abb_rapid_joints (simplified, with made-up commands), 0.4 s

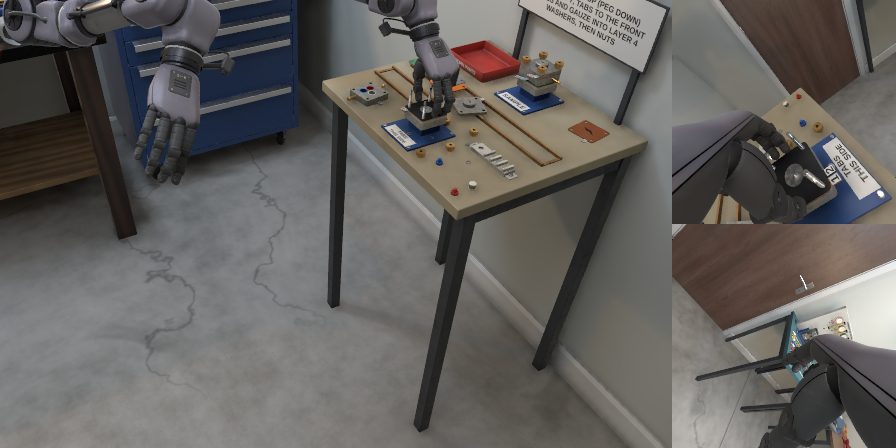R joints -17 26 135 159 94 -157, 339 -368 200, -13 -48 -87, 90 -42 10, 96, tips 15 -12 123, 26 105 124, 5 106 125, -16 106 122, -40 102 103. L joints -17 3 112 13 -58 -16, 383 256 70, 2 -1 -100, -97 25 -2, 57, tips 15 -12 124, 24 -83 126, 5 -85 125, -11 -40 61, -27 -38 57. Torso joints 644. Base. Camera 1108 -761 797, -52 53 -66, 70 72 3
T_ROB_R: MoveAbsJ [-17.1,26.1,134.8,158.9,93.8,-156.6], v10, fine, tool0;
T_ROB_R: g_MoveTo 96.0;
T_ROB_R: Set_thumb [15.0,-12.1,123.1];
T_ROB_R: Set_index [25.9,105.4,124.4];
T_ROB_R: Set_middle [5.0,106.3,125.3];
T_ROB_R: Set_ring [-16.1,106.2,121.7];
T_ROB_R: Set_little [-39.7,102.0,103.2];
T_ROB_L: MoveAbsJ [-16.8,3.1,111.6,13.0,-57.7,-15.8], v10, fine, tool0;
T_ROB_L: g_MoveTo 56.8;
T_ROB_L: Set_thumb [15.0,-12.1,124.4];
T_ROB_L: Set_index [23.8,-83.4,125.6];
T_ROB_L: Set_middle [5.0,-84.5,125.1];
T_ROB_L: Set_ring [-11.4,-39.8,61.2];
T_ROB_L: Set_little [-27.2,-38.2,56.8];
Set_torso [643.9];
Set_base [0.0,0.0,0.0];

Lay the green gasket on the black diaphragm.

T_ROB_R: MoveAbsJ [-17.0,26.1,134.8,158.9,93.9,-156.6], v10, fine, tool0;
T_ROB_L: g_MoveTo 66.7;
T_ROB_L: Set_thumb [14.8,-5.5,124.5];
T_ROB_L: Set_index [24.5,-87.2,125.6];
T_ROB_L: Set_middle [5.0,-87.4,125.3];
T_ROB_L: Set_ring [-11.3,-40.6,66.5];
T_ROB_L: Set_little [-26.6,-37.7,59.1];
Set_base [-0.1,-0.1,0.0];
